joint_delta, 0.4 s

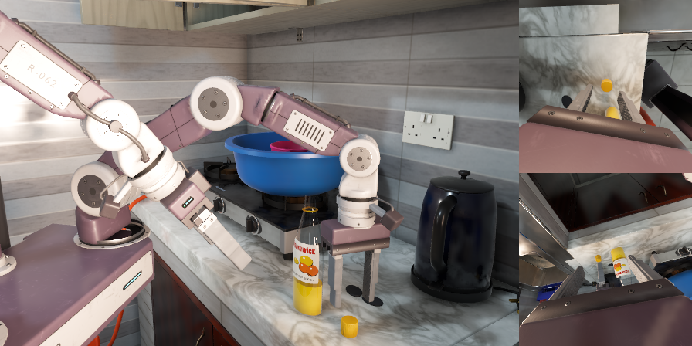R joints -43 -6 136 0 12 0, 338 71 1122, 45 42 -79, -68 73 0, 95. L joints 0 49 68 0 63 121, 539 187 995, 0 0 -100, -86 -50 -1, 56. Torso joints 709. Camera 529 -519 1393, -22 95 -24, 97 23 0

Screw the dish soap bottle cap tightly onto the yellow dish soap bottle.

L498540534506426494500
